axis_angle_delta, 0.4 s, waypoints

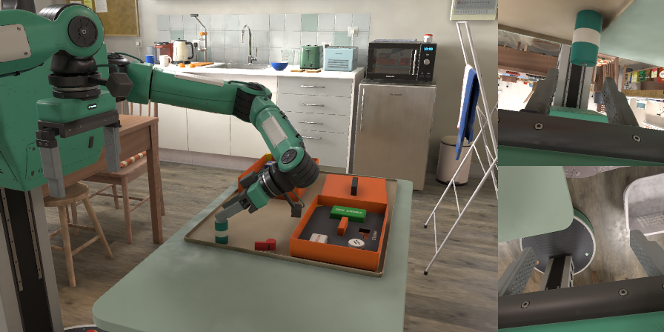R 431 -256 291, 0 0 -100, 0 -100 0, 110. L 481 115 88, -81 -15 -57, 18 -98 0, 52. Base. Camera 895 -741 510, -36 88 -31, 92 38 0

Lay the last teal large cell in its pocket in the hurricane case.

right position: 0.0 0.0 0.0; rotation: -0.96 0.29 0.01 0.1
left position: 0.1 0.0 -4.4; rotation: 0.49 -0.87 0.00 0.5
base: 0.0 0.0 0.0
